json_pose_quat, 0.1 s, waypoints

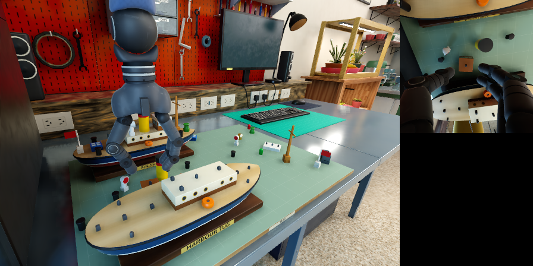R 688 -6 951, 0 -2 -100, -10 -99 2, 51, tips 0 -37 177, 15 36 178, -15 36 178. Camera 300 76 1174, 82 -44 -36, -47 -88 3
{"arm": {"position": [0.688, -0.006, 0.951], "rotation": [0.012, 0.999, -0.051, -0.001], "gripper": 0.051, "thumb": [0.000, -0.037, 0.177], "index": [0.015, 0.036, 0.178], "middle": [-0.015, 0.036, 0.178]}}

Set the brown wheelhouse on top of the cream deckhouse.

{"arm": {"position": [0.688, -0.006, 0.929], "rotation": [0.011, 0.999, -0.050, 0.000], "gripper": 0.052, "thumb": [0.000, -0.038, 0.177], "middle": [-0.015, 0.037, 0.178]}}
